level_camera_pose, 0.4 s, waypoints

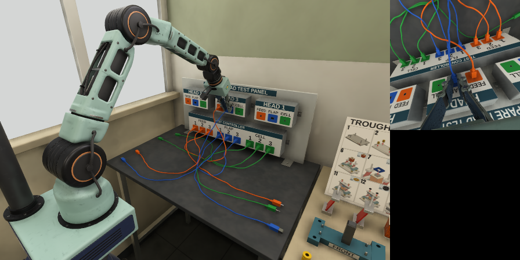R 144 338 993, 36 81 46, -78 -1 62, 13. Base. Camera 570, -1 41 91, 100 3 0
R536584498536581546422499562013 B500500500

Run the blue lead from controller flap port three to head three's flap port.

R536584498536582545422500562023
